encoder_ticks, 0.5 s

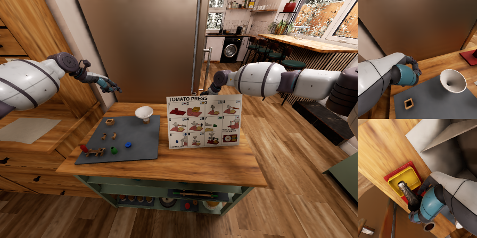R joints 120 48 -108 80 -76 50 20, 920 -299 125, 81 28 -50, -56 15 -82, 42, tips 23 15 153, 22 102 154, 8 54 93. L joints 105 44 -69 68 90 -67 18, 917 282 220, -20 -33 -92, -97 18 15, 0, tips 45 -95 117, 41 -136 150, 7 -50 80. Torso joints 448. Base. Head -10 41. Camera 215 -14 592, 75 -13 -65, -17 -99 0
3415,2598,824,2958,1178,2622,2279,42,23,15,153,22,102,154,8,54,93,3245,2552,1262,2820,3071,1287,2251,0,45,-95,117,41,-136,150,7,-50,80,448,0,0,2048,1939,2513

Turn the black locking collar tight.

3421,2615,805,3006,1086,2551,2327,45,22,13,153,22,102,154,8,54,93,3245,2552,1262,2820,3071,1287,2251,0,44,-96,117,40,-135,150,7,-50,80,448,0,0,2048,1939,2513
